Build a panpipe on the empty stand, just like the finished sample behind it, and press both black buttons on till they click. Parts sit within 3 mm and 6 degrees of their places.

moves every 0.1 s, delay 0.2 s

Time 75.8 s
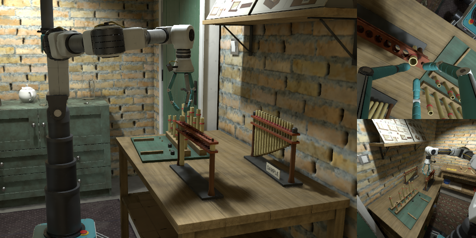C512 R506577641501600501468499595030t500478700i518510700m482511700e443512572

R517507560
R518510563
R518511564500500499500
R518512564e531498549
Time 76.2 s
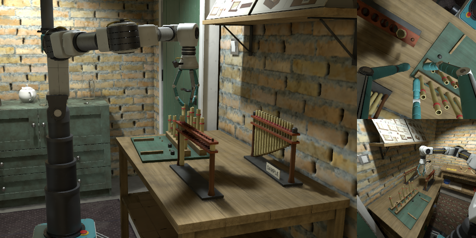C512 R511576658500600501468499595030t500478700i518510700m482511700e454509583

R518512564
R517512563
R516511559500500500500
R514510551
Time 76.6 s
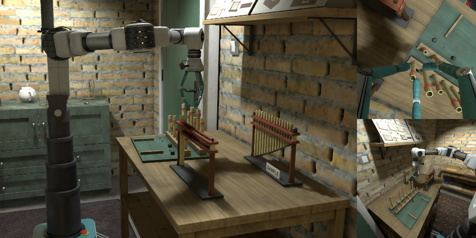C512 R518580679500600500468500595030t500478700i518510700m482511700e465509600

R511507539
R507505528
R503503516
hold
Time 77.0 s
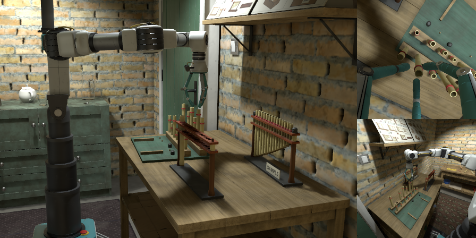C512 R523583694500600500468500595030t500478700i518510700m482511700e472510616

hold
hold
hold
R499506501
R499512501
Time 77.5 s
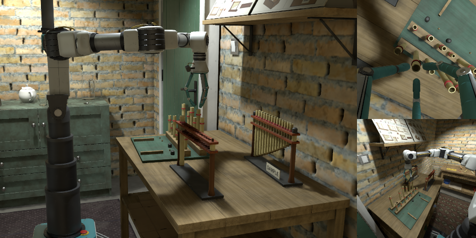C512 R524583697500600500468500595030t500478700i518510700m482511700e473511620

R499517501
R499518501e500503500
R498517500e500504499
R498514500e500504499
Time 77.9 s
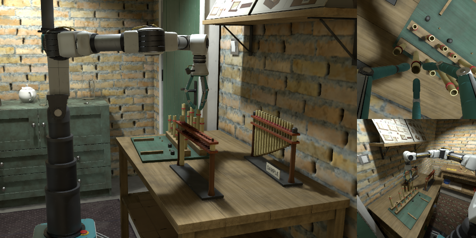C512 R524587697500600500468500595030t500478700i518510700m482511700e473512620

R498510500e500502499
Re500500500
hold
R498501501t500504500i496498500m503498500
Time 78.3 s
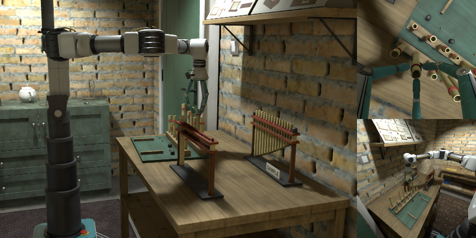C512 R524591697500600500468500595030t500478700i518510700m482511700e473514620

Rt500507500i494497500m505497500
hold
Rt500507500i494497500m505497500
Rt500507500i495497500m505497500
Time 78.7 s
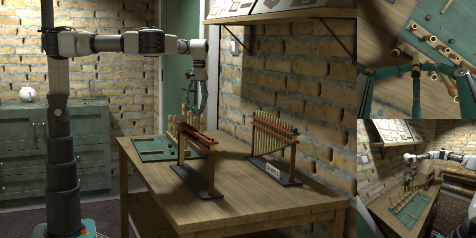C512 R524592697500600500468500595021t500484700i514508700m485509700e473514620

Rt500503499i497498499m502499499
Rt500506497i491494496m508495496
Rt500511495i485491493m514492494
Rt500513495i483490492m517490493
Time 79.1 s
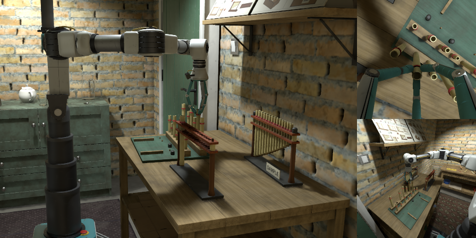C512 R524591697500600500468500595016t500487700i512508701m486508700e473514620

Ri484490493
Rm517491493
hold
hold
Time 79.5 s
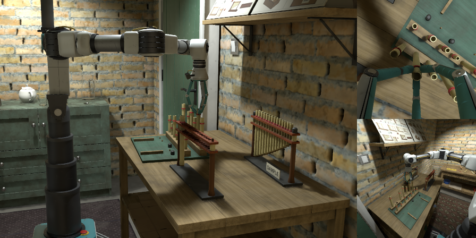C512 R524591697500600500468500595014t500488699i511507699m487507699e473514620

R499492501
R498482500
R495468500500500498500
R489459498501500495500
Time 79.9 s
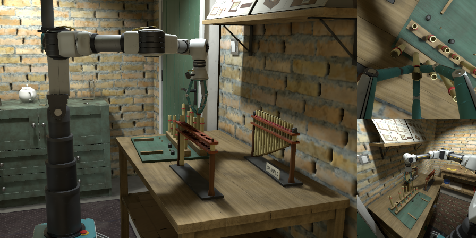C512 R524590697500600500468500595014t500488699i511507700m487507699e473514620

R481450496502500491500
R475444494503500488500e486475467
R479438496503500490500e487470475
R486435497m517492494
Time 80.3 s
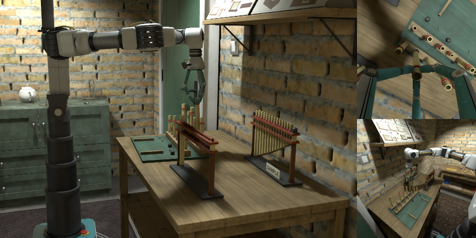C512 R521577696507600502468500595014t500488699i511507700m487507699e472509616

R494437496
R497443492499500501500
R497454479499500503500
R496463466499500504500
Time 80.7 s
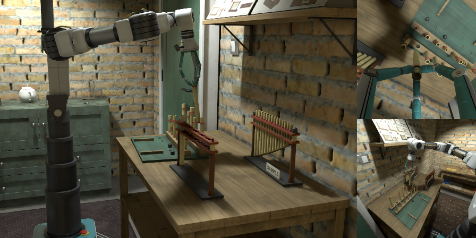C512 R517556695514599504468501595014t500488699i511507700m487508699e469500610

R497471451498500506500e485490473
R497476441498500507500e483492469
R497479436498500508500e481495467
R495480434498500507500e481497468
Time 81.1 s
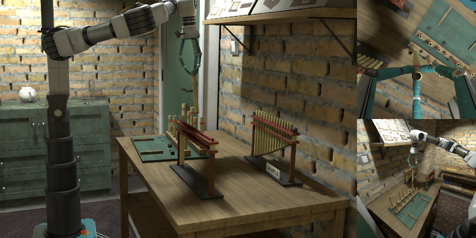C512 R516544683509600503468500595014t500488699i511507700m487508699e465495605

R492481434498500506500e478497466
R489482434498500504500e473492464
R486482434e470493462
R484484435e469499462
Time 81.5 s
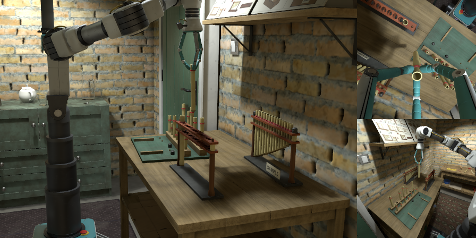C512 R514537661502600501468499595014t500488699i511507700m487508699e459494594

R484490440e471505465
R485499447
R488512457
R490523466
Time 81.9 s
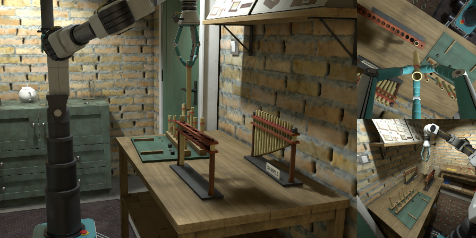C512 R510533641501600501468499595014t500488699i511507700m487508699e449493582

R493527478
R495525488
R497516496
hold
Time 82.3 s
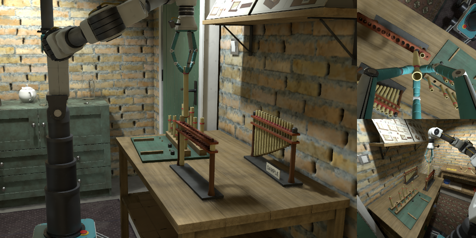C512 R507539630500600501468499595014t500488699i511507700m487508699e442498573

hold
hold
hold
R498501501
R498502501501500500500
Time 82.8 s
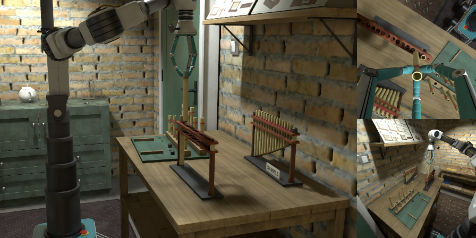C512 R507542629500600500468500595014t500488699i511507700m487508699e441500572

R497504502
R496505502502500501500t500511496m518492493
R496506503
R497506503
R498506502
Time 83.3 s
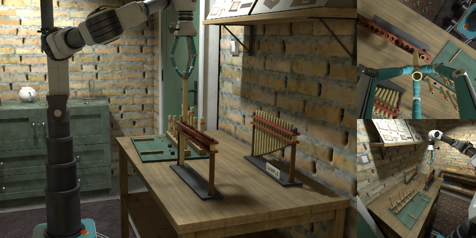C512 R506543629500600501468499595014t500488699i511507700m487508699e440500572

R498507501
R498507501
hold
hold
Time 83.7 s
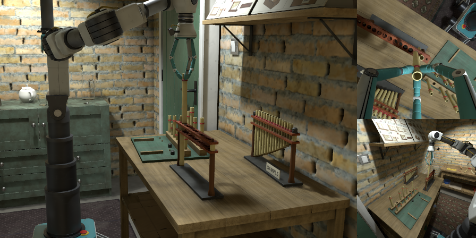C512 R506545630499600502468498595014t500488699i511507700m488508699e440501571

hold
hold
R498509501
R498519501
R498528501
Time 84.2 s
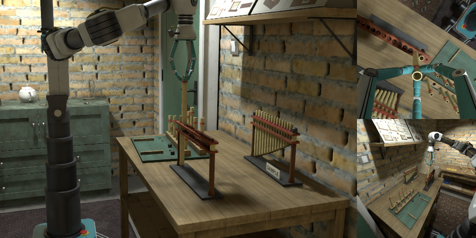C512 R506546630499600502468497595014t500488699i511507700m488508699e440502571

R499533501
R499538501e494508494
R499544501i483490493m517491494
R498552500
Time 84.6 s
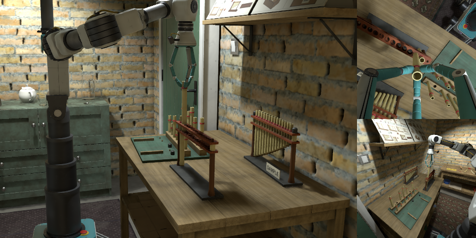C512 R506554630499600502468498595014t500488699i511507700m488508699e439504570

R498559500
R498561501
R498557501
R498545501501500499500
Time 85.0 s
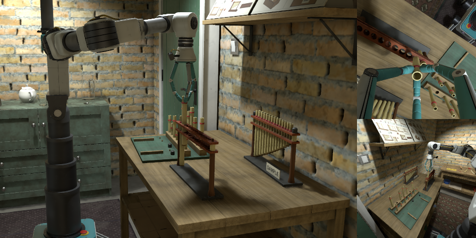C512 R506570630499600502468498595014t500488699i511507700m488508699e438508568

R498532501t500508498i487493495m513493495
R498519501t500503499i496498498m504498498
Rt500499500i501500500m499500500
Rt500499500i501500500m499501500
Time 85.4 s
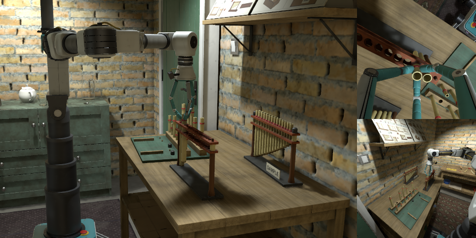C512 R506586630499600503468497595014t500488699i511507700m488508699e437513568

Rt500498500i501501500m499501500
Rt500498500i502501500m498501500
Rt500495500i505503500m496502500
Rt500495500i504502500
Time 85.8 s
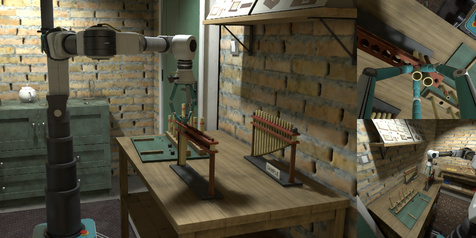C512 R506588630500600503468497595019t500485699i513508700m486509699e437513567

R499500500m499501500
hold
hold
R499500501
hold
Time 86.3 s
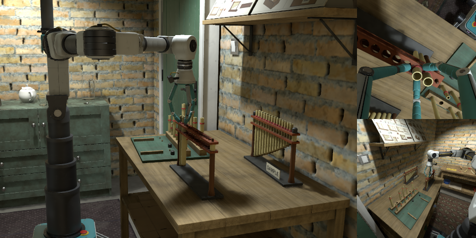C512 R506588630500600503468497595028t500480700i517510700m483511699e437513567

hold
R499491501
R499482503t500499500i501500500m499500500
R500471509e504489504
R500466518e510485509
R502470531499500500500
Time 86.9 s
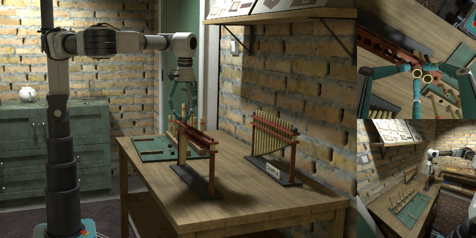C512 R506584630500600503468497595029t500479700i518510700m482511699e437513567

R503479543
R504491555
R505501563
R505507569
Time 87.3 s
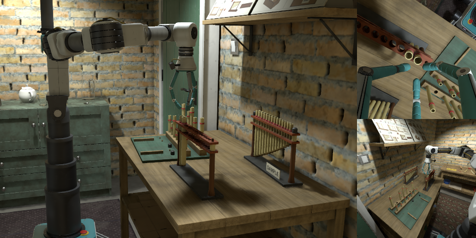C512 R507575640500600502468498595029t500479700i518510700m482511699e442509572

R506510572e537494544
R506510573e536493548
R506510573500500499500
R505511572
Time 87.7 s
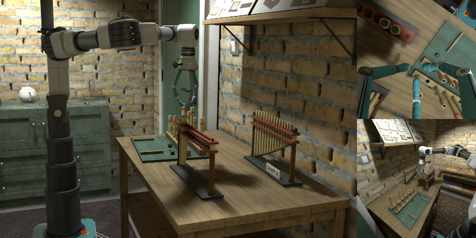C512 R510577662499600502468498595029t500479700i518510700m482511699e454507585

R505510573500499499500
R506510573
R506510573499500500500e524499562
R506511573e521500565
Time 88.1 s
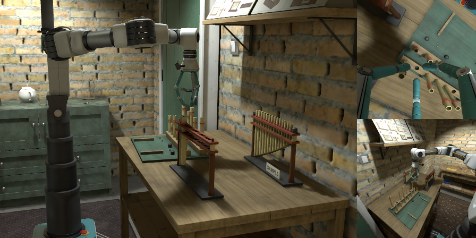C512 R512580682500600501468499595029t500479700i518510700m482511699e466506602

R505510572e517501565
R505510567500500499500e512503559
R504509559
R503507546
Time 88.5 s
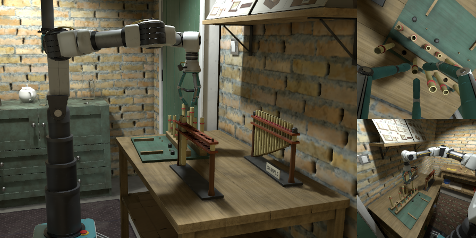C512 R515584708499600500468500595029t500479700i518510700m482511699e474506624

R502505533
R501503519
hold
hold
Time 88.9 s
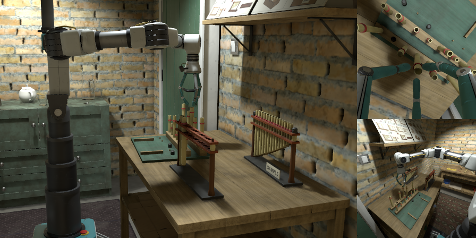C512 R517586723500600500468500595029t500479700i518510700m482511699e476508640

hold
hold
R499506501
R499512501
R498517501
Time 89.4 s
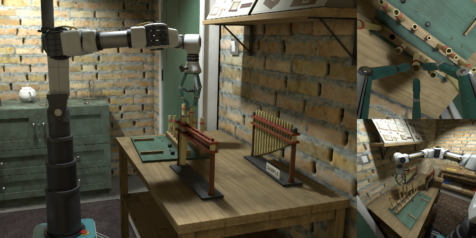C512 R517586724500600500468500595029t500479700i518510700m482511699e477508641

R499518501
R498517501
R499514500
R499510500
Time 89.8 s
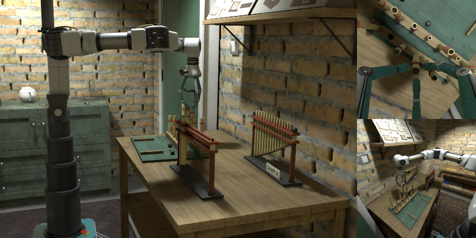C512 R517591724500600500468500595029t500479700i518510700m482511699e477510642

hold
hold
R498501501t500503500i497498500m502499500
Rt500505500i495497500m504497500
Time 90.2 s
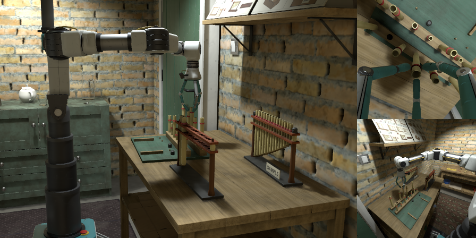C512 R517594724500600500468500595029t500479700i518510700m482511699e477512642

Rt500505500i495497500
Rt500505500i495497500m504497500
Rt500505500i495497500m504498500
Rt500505500i495497500m505498500
